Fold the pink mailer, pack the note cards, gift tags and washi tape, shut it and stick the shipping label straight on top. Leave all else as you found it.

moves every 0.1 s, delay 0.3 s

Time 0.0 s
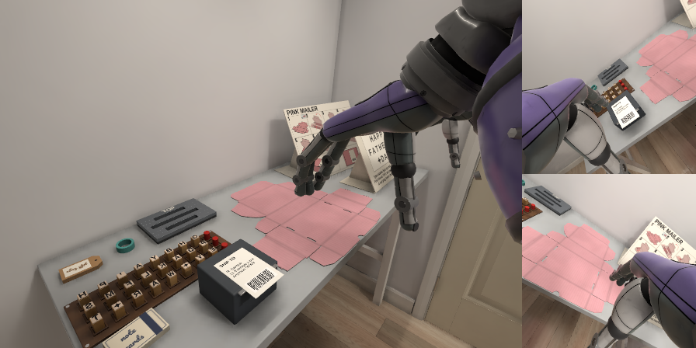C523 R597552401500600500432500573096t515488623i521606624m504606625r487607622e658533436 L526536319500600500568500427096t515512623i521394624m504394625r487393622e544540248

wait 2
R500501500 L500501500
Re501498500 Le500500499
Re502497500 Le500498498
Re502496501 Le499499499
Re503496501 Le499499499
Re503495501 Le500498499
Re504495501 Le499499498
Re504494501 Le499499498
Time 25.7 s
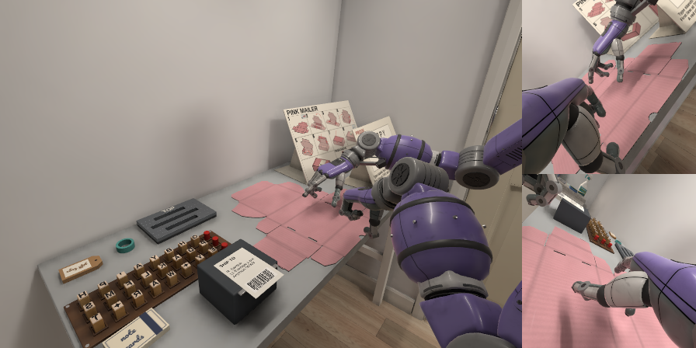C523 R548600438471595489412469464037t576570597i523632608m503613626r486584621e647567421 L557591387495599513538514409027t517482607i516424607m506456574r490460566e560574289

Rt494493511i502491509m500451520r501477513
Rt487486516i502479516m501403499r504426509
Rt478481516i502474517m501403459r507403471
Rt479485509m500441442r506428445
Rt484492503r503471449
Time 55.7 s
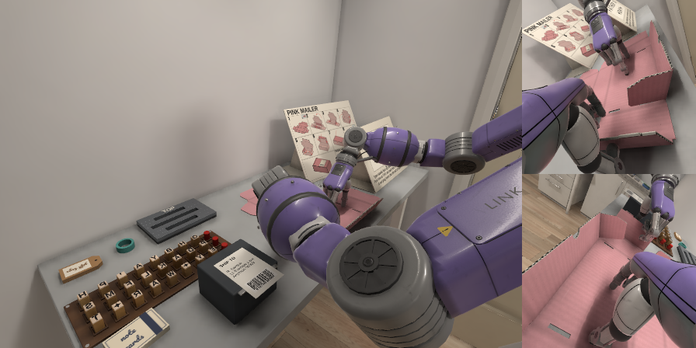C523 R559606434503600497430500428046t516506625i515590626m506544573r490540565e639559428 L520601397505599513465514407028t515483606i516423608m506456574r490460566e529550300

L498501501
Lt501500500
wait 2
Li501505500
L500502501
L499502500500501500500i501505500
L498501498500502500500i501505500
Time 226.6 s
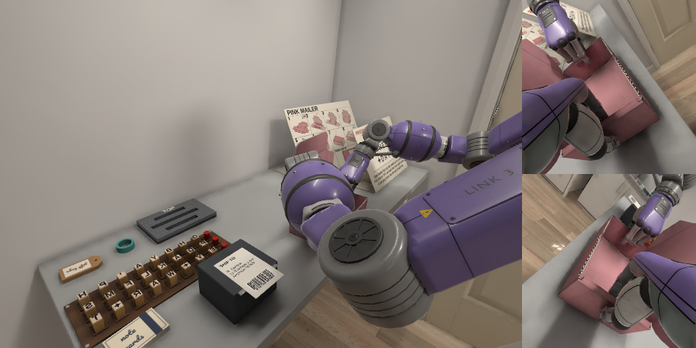C523 R566599438487598511432499426000t514535624i517554622m507545562r490544555e656559431 L534602399489599503442496419003t514467623i517446622m506454561r490457556e529550306

R500502502500498500500t501494500i500506501m500500502r500499502 L499499497501500499500t501506500i500494501m500500502r500501502
R500492502t501487500i499517502r500499505 L499490498t501512501i499484502m500502507r500501505
R500481502t501483500i499527502m499499508r500499505 L499480499501500499500t500516501i499476502m500502510r500501505
R501475502i499527500m499500506r500499505 L499474498t500518501i499470500m500502509r500501506
R503474503i500521499m499500506r500499505 L497474496t500519500i500469497r500501505
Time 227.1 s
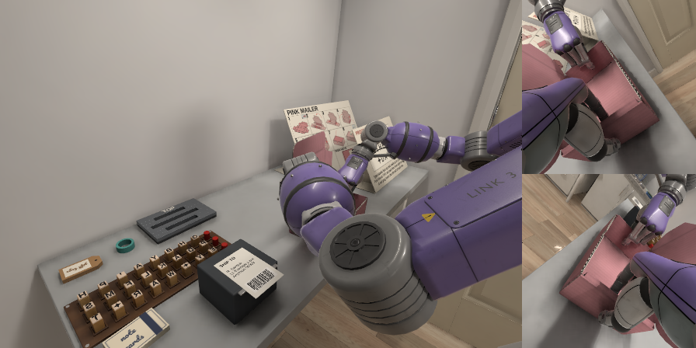C523 R566600438486598511435499424008t514530624i517561623m507545563r490543556e655558432 L534601398491599506441499419011t515472623i516438624m506454563r490458557e528550304

R503475504i499504500m500500505r500499504 L497475496t500518500i500481498m500500503r500501504
R506475503i499494501m500499504r500499503 L497475492i500496500
R517474496i499490501r500499502 L496472476500494500500i500505502r500500501
R529475489i500493500 L494472460499487501500r500500501
R533481489499505499500i500495500 L480482458499481501500e499478453
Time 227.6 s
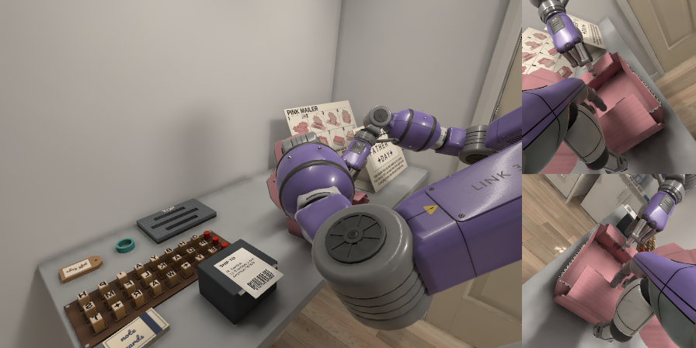C523 R567587440486598511435499424038t515515624i515591624m506544572r490541564e656554436 L533587396492599506441500419057t515499625i515398623m506456573r490460565e525544302

R533487496497511499500i500496500 L463492463500477501500
R531494504496516499500 L454499467500475501500
R529500510496521498500 L453500469499474502500
R529502512496524497500 L451500468499473502500
R529503512496524498500 L451500468499474502500
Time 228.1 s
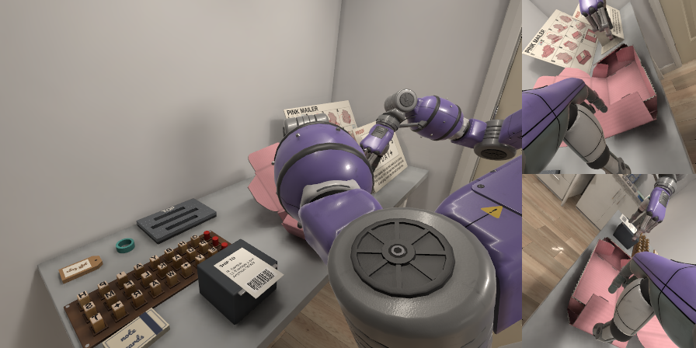C523 R583576436488599510427498432032t515515624i515580625m506543574r490540566e674551436 L520577377488599503470499405058t515503624i515403625m506456574r490460566e524534279

R528503512496523498500e537491490 L451501469499475502500
R528502513496523498500e534490489 L452502468499474502500
R529502513496524498500 L453504467499474503500
R529502512496524498500 L454505467499475503500
R530502512496524498500 L453506466500475503500
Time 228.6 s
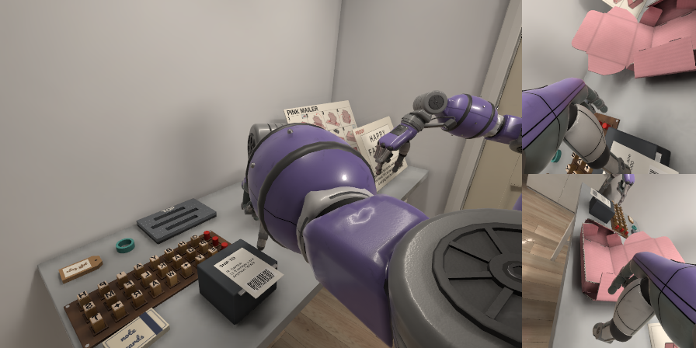C523 R601577443496600506403497475032t515515624i515579625m506543574r490540566e695545431 L490577359486599494525498403058t515503624i515404625m506456574r490460566e527527268

R528502512497522498500 L453508466500476502500
R516502507498513498500 L455510466499478502500
L456512464499481502500
R500501501 L457515463499484502500e498503505
L461516465499487502500
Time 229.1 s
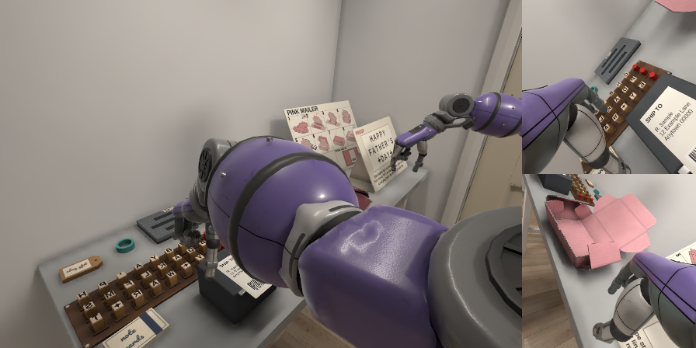C523 R615578448499600500401499513032t515515624i515579625m506543574r490540566e708541422 L466580342486598488562499422058t515503624i515404625m506456574r490460566e527526267

R500500500500500500500 L477510479499493501500
L493504494
hold
hold
hold
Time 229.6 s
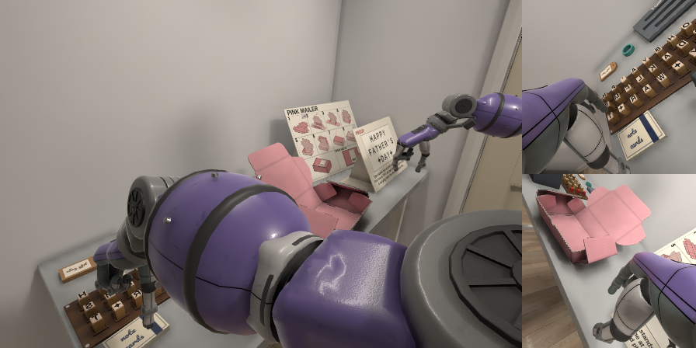C523 R615578448500600500401500515032t515515624i515579625m506543574r490540566e708541422 L448586327488598484578499438058t515503624i515404625m506456574r490460566e526528269

L500501500
Lm500500501
Lt500502500i501497500m499499512r500501505
Lt500505500i504494500m498491532r499499524
Lt501508499i505492499m498463547r497473550
Lt501507499i505494499m498441538r497446550
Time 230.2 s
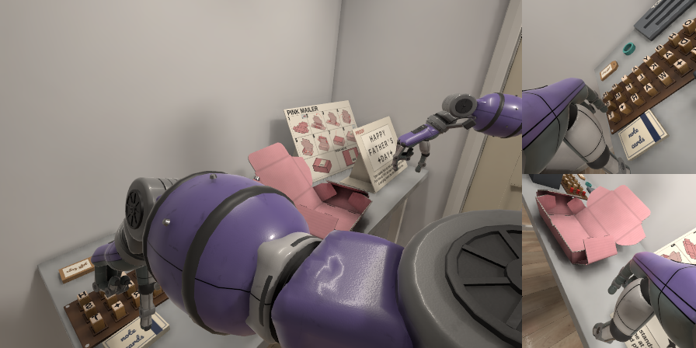C523 R615578448500600500401500515032t515515624i515579625m506543574r490540566e708541423 L448586327487598483578499438058t515503624i515403625m506456575r490460566e526528269

Lm499447518r498436529
Lm500472503r500462507
Lm500490499r501483498
Lr500493499
Lr500494499
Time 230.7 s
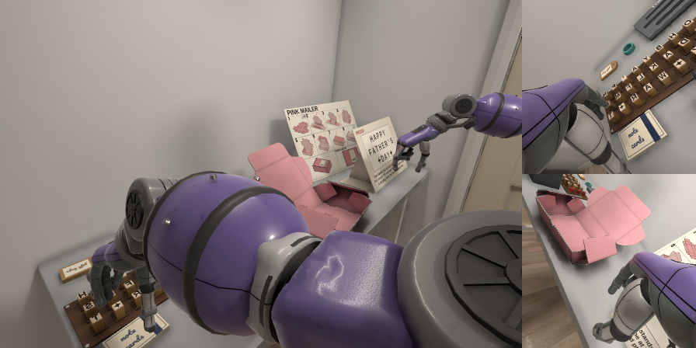C523 R615578448500600500401500515032t515515624i515579625m506543574r490540566e708541423 L448586327487598483578499438096t516512623i521394624m503397626r487401623e526528269

hold
R492500493500501499500t500494500i500506500 L502492502501499499500t499489501i500505501m501506500r500507500
R478500482499504498500t500490500i500510500e482509510 L504477506501499498500t499484501i500511501m501512500r500512500
R469500475498506498500e471517512 L509474515502498494500i500512501m500512500r500512500
R466500473498507498500e464523510 L518484526504496488500t500494500i500511500m500511500r500510500
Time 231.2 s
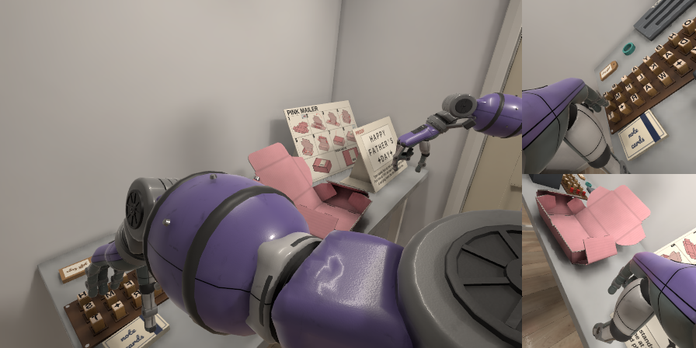C523 R615578448500600500401500515032t515515624i515579625m506543574r490540566e707541423 L448586327488598483578499438096t516512623i521394624m504394625r488394622e526528269

R466500473498507498500e459526506 L524492533505495485500t500498500i500505500m500505500r500505500
R466500473498506498500e455526503 L525494535505495485500t500497500i499500500m500501500r500503500
R466500472498506497500e451526500 L525495536505495484500t500499500i500501500m500501500
R466500472498506497500 L525495535505495484500
R466501472498506498500 L525495535505495485500
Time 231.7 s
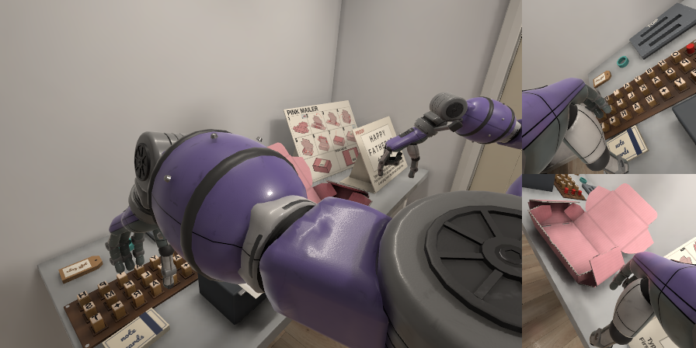C523 R595578433505600495404506527046t515505624i515589625m506543574r490540566e687554429 L459576341510599490581486443072t515496624i521409626m504409625r488409622e523528276

R467505473498507498500 L525495535505495485500
R467508474498507498500 L526497535506495485500
R467511473498506498500 L527499534505495485500
R467513473498506498500 L529503533505496486500
R468512474498506498500 L530505531505496487500
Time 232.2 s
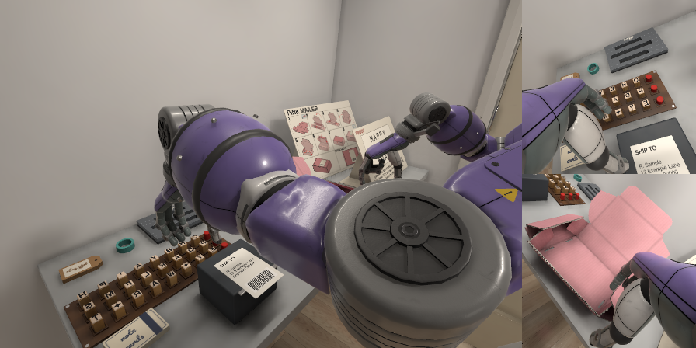C523 R579579420509599491408511538047t515505624i515589625m506543574r490540566e660564425 L473574359536593500580469449070t515496624i521411625m504410625r488410622e521532288

R473516478497505496500 L530506530504496487500e501508514
R479524484496504494500 L531507531504496487500
R485532493496502492500 L531507532505496487500
R490538500495501490500 L530508531505496487500
R494535502495500491500 L529511531504495487500
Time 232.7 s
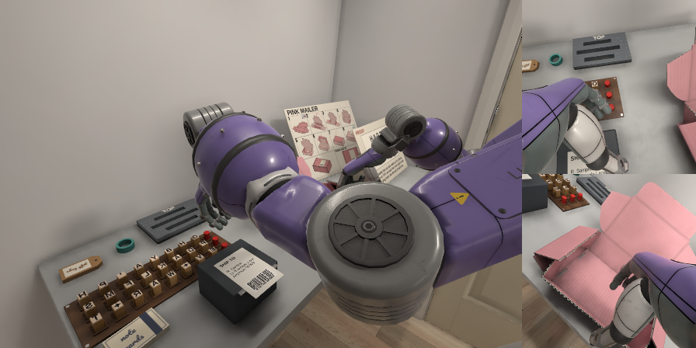C523 R561589406515597484414521547047t515505624i515589625m506543574r490540566e641569416 L493576378560579512573451452070t515496624i521411625m504410625r488410622e521537297

R498521501 L527516530504495487500
R500511500 L520516523504497490500
R501509500500500500500 L509508510
R501509500
hold
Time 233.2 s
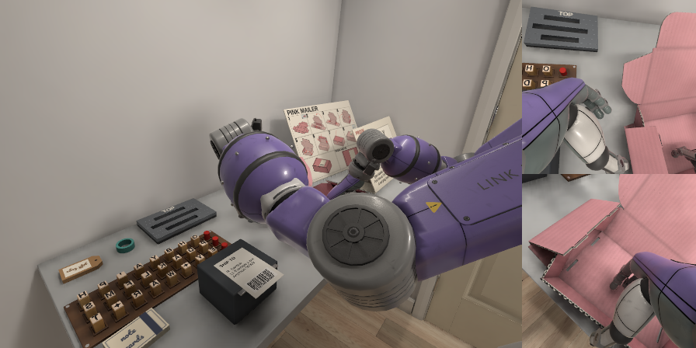C523 R558603407526594478418534545047t515504624i515588625m506543574r490540566e638570414 L509582394576562522564438454070t515496624i521411625m504410625r488410622e525546306

Ri501503501
Rt501503501i501504501
Ri501505501
Rt500504501i501506500
Ri501507500
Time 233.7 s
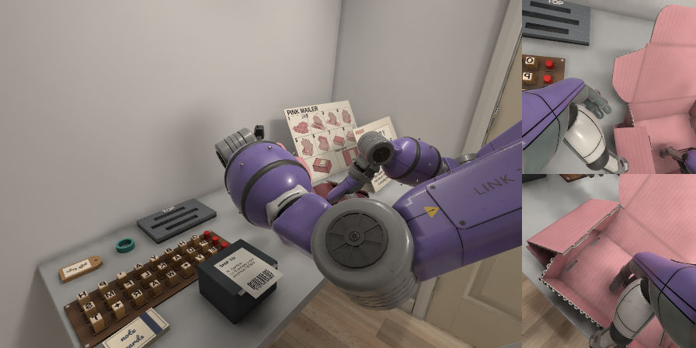C523 R557603407524595478417532546047t515502624i515586626m506543574r490540566e638570413 L510582394576561522563438453070t515496624i521411625m504410625r488410622e526546306

Ri501508500 L499499501
Rt500504500
Ri501509499
Rt500503500i501505499
R502509499t500507501i500496500m500500499r500500499
Rt501507500i501493500m500500497r500500497
Rt502516500
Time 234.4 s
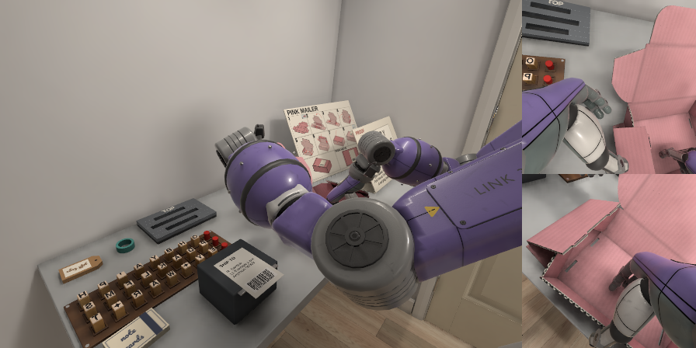C523 R558603407524595478417532546045t515504624i515586626m506543574r490540566e638570413 L510582394576561522564438453070t515496624i521411625m504410625r488410622e526546307

Rt502512500 L499500501
Rt501508500i501497500
Rt499501500i500499500
Ri500501500
Rt499502500i500503501
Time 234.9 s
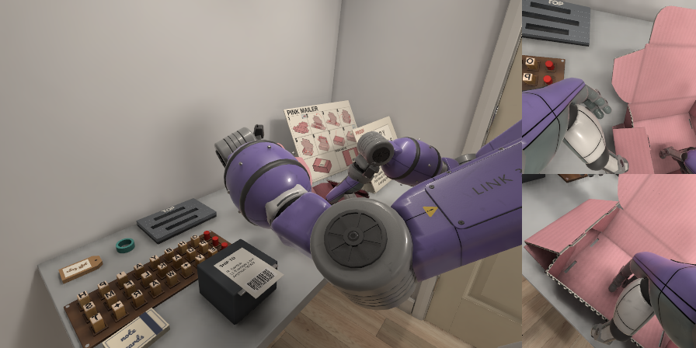C523 R557604407524595478417532546032t517516625i515583625m506543571r490540563e638570413 L509582395576561522563438453070t515496624i521411625m504410625r488410622e526546307

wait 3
L498509504500498495500
L496517509499495490500
L494519511499495489500
L494518512500495489500
L496516513500496490500
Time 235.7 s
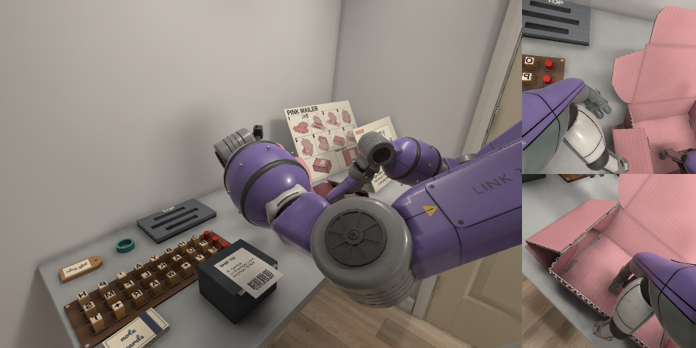C523 R557604407524595478417532546032t515517625i515583626m506543571r490540563e638570413 L509584396579557524561435455070t515496624i521411625m504410625r488410622e526547310

L498513514501498491500
L501509517501501492500
L504505519502504493500
L507501520503505496500
L509498518503505500500
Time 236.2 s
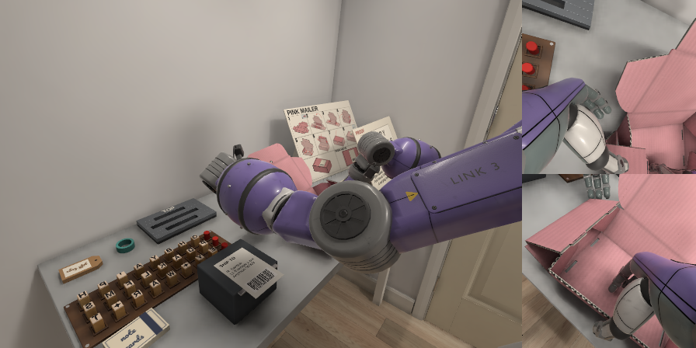C523 R557604407524595479417532546032t515517625i515583626m506543571r490540563e638570413 L508592403587540529549424458070t515496624i521411625m504410625r488410622e529545325

L509496508505503504500
L509496498508500507500
L509496492509498507500
L509495492510499507500
L509496493510500507500
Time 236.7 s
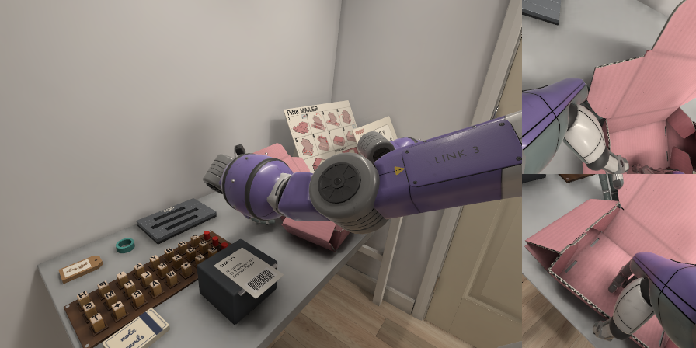C523 R557604407524595478417532546031t515517625i515583626m506543571r490540563e638570413 L513591410589538526546428448070t515496624i521410625m504410625r488410622e530547328

L509497493510501507500e505511471
L509497492509502507500i500502500
L508498493509502507500
L505500495509503507500i500503500
L502502497508503506500i500504500
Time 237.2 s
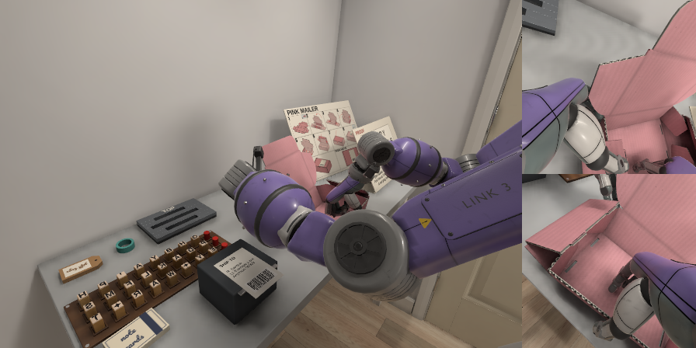C523 R557604407524595478417532546031t515517625i515583626m506543571r490540563e638570413 L518589406583545533554446436071t515496624i521409625m504410625r488410622e533555311

L501503498507503505500
L502503497507503505500
L502502497506502506500
L503502498505500506500i499504500
L503502499504497505500
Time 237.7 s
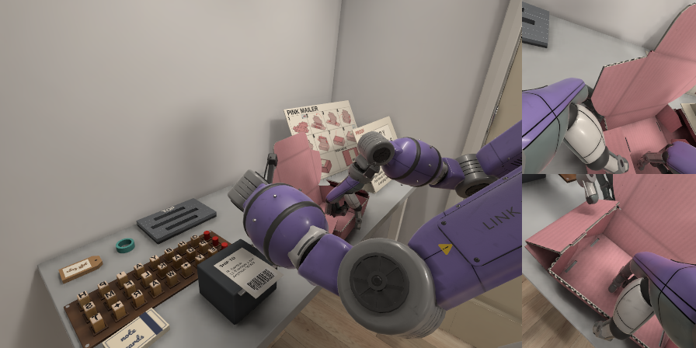C523 R557604407524595478417532546031t515517625i515583626m506543571r490540563e638570413 L520590404580549536556463426071t515496624i521410625m504410625r488410622e536558305

L504502499503494504500
L504502499503492504500i500503501
L505502499503492504500
L505502500502492505500
L505502501501492505500
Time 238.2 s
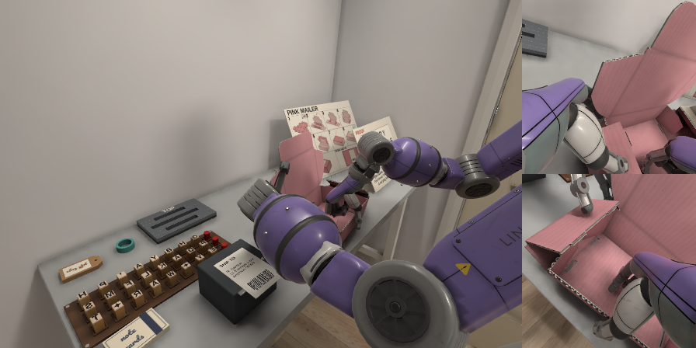C523 R557604407524595478417532546031t515517625i515583626m506543571r490540563e638570413 L521591403571553546565475428070t515496624i521411625m504410625r488410622e539562298

L505502501501492505500i500504500
L505502500501492505500i500503500
L506502500501493506500
L506501501501493506500t500500501
Li500501500
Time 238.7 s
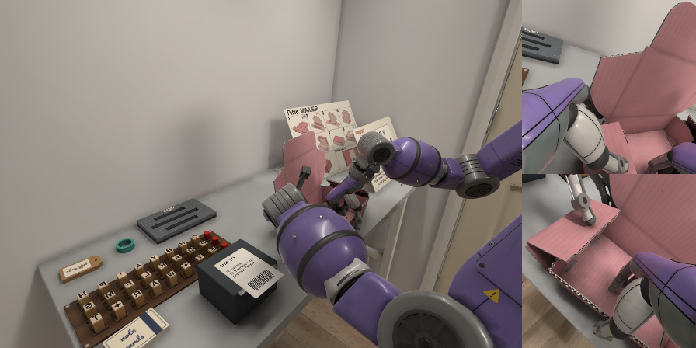C523 R557604407524595478417532546031t515517625i515583626m506543571r490540563e638570413 L523591403558558557577484438070t515496624i521412626m504410625r488410622e544565292

hold
hold
Lt500497500i500503500m500502500r500505500
L501501502500500501500t500488500i500507500m500504500r500506500
L500501502500500504500t501479499i500511500m500506500
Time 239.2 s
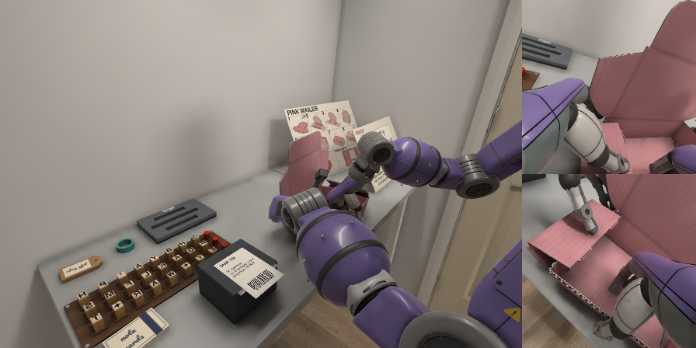C523 R557604407524595478417532546031t515517625i515583626m506543571r490540563e638570413 L524592403551560562581489443070t515496625i521412626m504410625r488410622e547566290

L499502502499500507500t500482499
L499503502499500508500t499489498i500509499m500506499r500503500
L499503502500500508500t497495499i500509499m500508500r500508500
L500503502499498506500t496498499i500507499m500507500r500511500
L501504502499496503500t495500500r500510500
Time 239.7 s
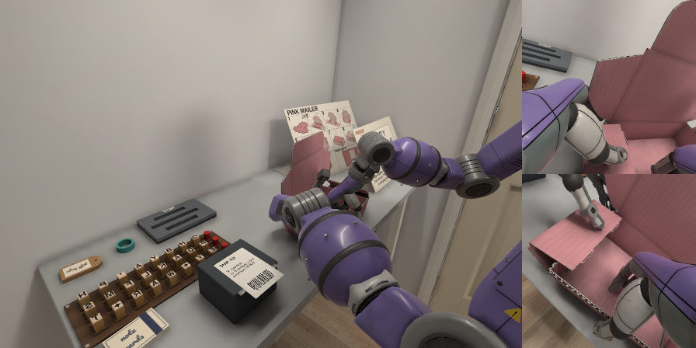C523 R557604407524595478417532546031t515517625i515583626m506543571r490540563e638570413 L524592404547563562582494443048t519481625i521419626m504416625r488416622e548567290

L502504501499495503500m500502500r500507500
Rt500503500 L503504501499495503500t495501500i500503500
Rt500506499 L503504501499495502500i500502500
Rt500507499 L503503502499496502500t494503500i500501500
Rt500508499 L502503501499497502500
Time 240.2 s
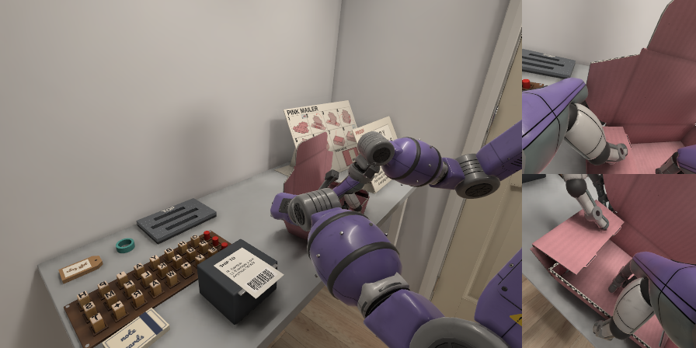C523 R557604407524595478417532546030t515518625i515583626m506543571r490540563e638570413 L524592405538567564586501449041t521480624i521424625m504424625r488429622e552570291

L502503501499499501500m500499500
Rt500505499i500504500
Rt500506499i500505500
Lt496504500
Ri500505500 L502504502499499501500
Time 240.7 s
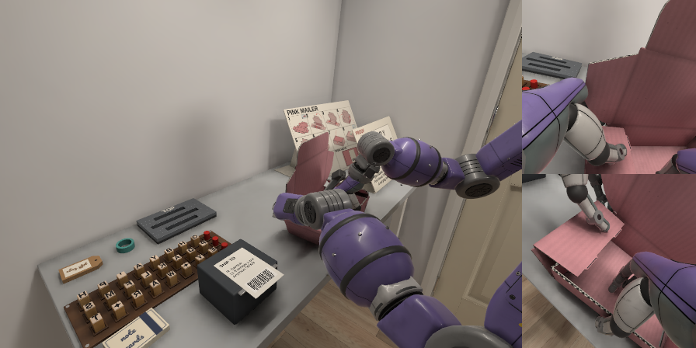C523 R557604407524595478417532546023t515525623i515583625m506543571r490540563e638570413 L524592405534567566588502453042t519481624i520424625m504424625r488428622e555572292

L503504503499497501500
L504504503499496500500
L504505504499496500500t496503501
L504505505499496501500
L505505504498497501500
L505505504498498500500
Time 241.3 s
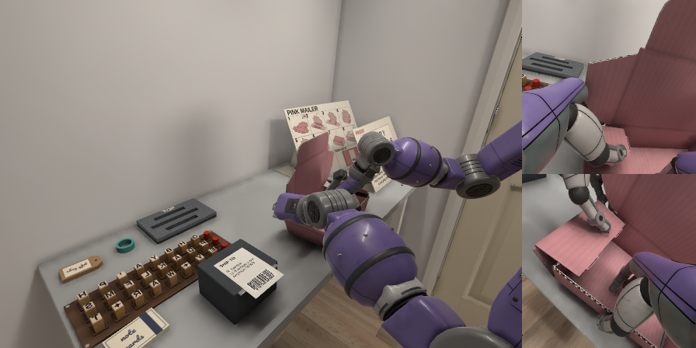C523 R558604407524595478417532546021t515527623i514584625m506543571r490540563e639570413 L524592405531567568590502457043t519482624i520424625m504423625r488428622e559574293

hold
hold
R500503500499500499500t500495501i501497500m500500503r500500503
R498498501500500500500i501495500 L504506503
R497493501i501495500 L503506502
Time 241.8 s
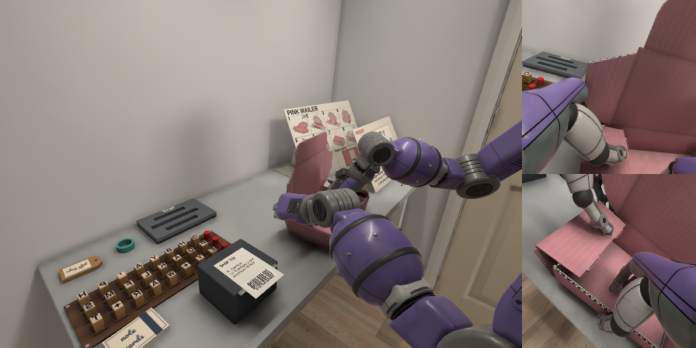C523 R557604407524595479417532546021t515527623i514584625m506543571r490540563e639570413 L524592406528567569592502461044t519483624i520424625m504423625r488427622e561575294

R498485501t500498500i500495500 L501505500
R501474500t500499500i500495500
R503465500500499500500t500503500i500495500 L500505499
R505466505501496503500t502517496i502483497m500500498r500500498
R507474511501493507500t500497500i500499500m500500501r500500501
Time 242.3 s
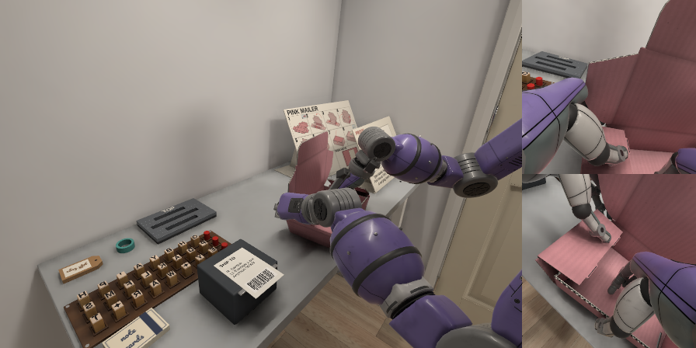C523 R557595407524595479417531546023t515522624i515576625m506543574r490540566e637569414 L525592406529567568592501460045t520484625i521425625m504423625r488428622e561575294

R508481517502490511500m500500501r500500501
R509487522503487514500r500500501
R509490524503486515500
R509490523503486515500
R509491524503486516500
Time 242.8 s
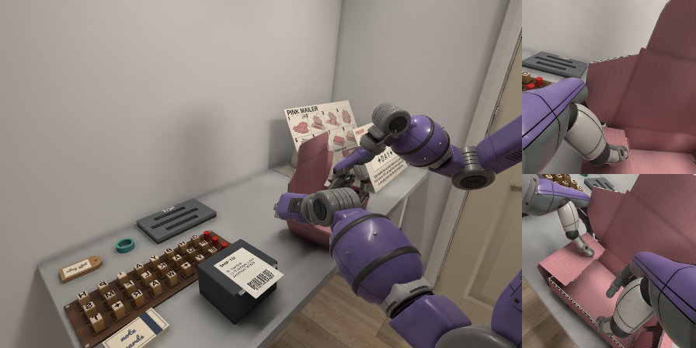C523 R561583415508599487406512531024t515520624i515574625m506543574r490540566e644566421 L525592406529567568592501460045t520484625i521425625m504423625r488428622e561575294

R509493524503486516500e540491512
R509497522503486516500
R509500521503486516500
R509502521503486516500
R509502521503486516500
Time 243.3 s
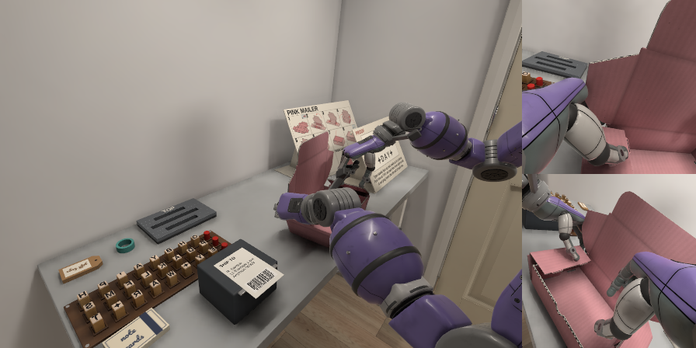C523 R565579427484598492401485507025t515519624i515574625m506543574r490540566e665562427 L525592406529567568592501460045t520484625i521425625m504423625r488429622e561575294

R509502522503486516500
R509502521504486515500
R508505519504486515500e507503495
R507509518503486516500
R505514515503486516500
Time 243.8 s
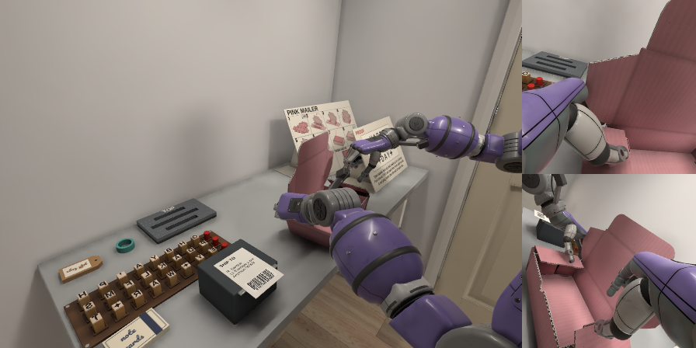C523 R569579438458591492412457479025t515519624i515574625m506543574r490540566e679558428 L525592406529567568592501460045t520484625i521425625m504423625r488429622e561575294

R504518513504486516500
R504521511504485516500
R503519510504486514500
R502512507503492509500
R500504502501497503500
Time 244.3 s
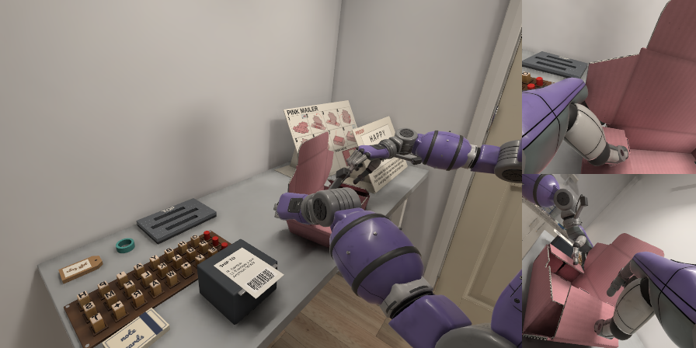C523 R572587446436575483437436455025t515519624i515574625m506543574r490540566e673564423 L525592406529567568592501460045t520484625i521425625m504423625r488429622e561575294

hold
L501505500
R500502500500500500500
R499508499498499503500
R497513498496497505500
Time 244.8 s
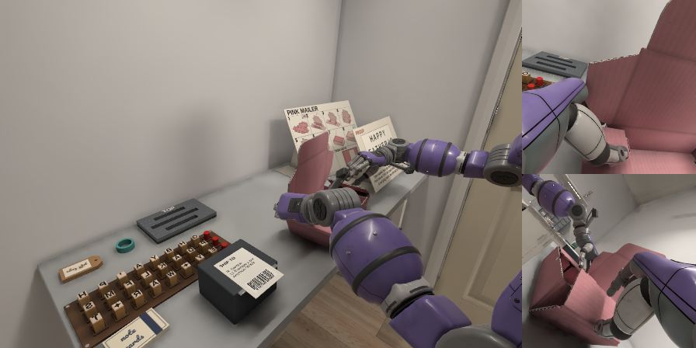C523 R572589447431570480447433449025t515519624i515574625m506543574r490540566e669565423 L525592406529567568592501460045t520484625i521425625m504423625r488429622e561575294

R494508495498494502500
R491500491502492497500
R491496489505491493500
R492497489506490491500
R492498491507490490500t501501500
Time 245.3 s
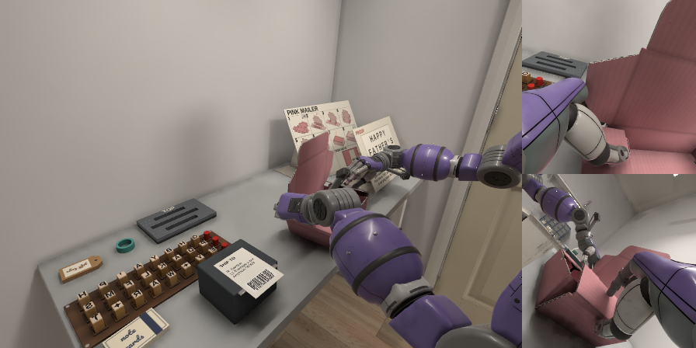C523 R570592445432568473452431446025t515519624i515574625m506543574r490540566e663566423 L525592406529567568592501460045t520484625i521425625m504423625r488429622e561575294

R493499492506490490500
R493500491506491489500
R493501491507492489500
R495502493508496490500 L501505500499500501500
R496503495510500490500
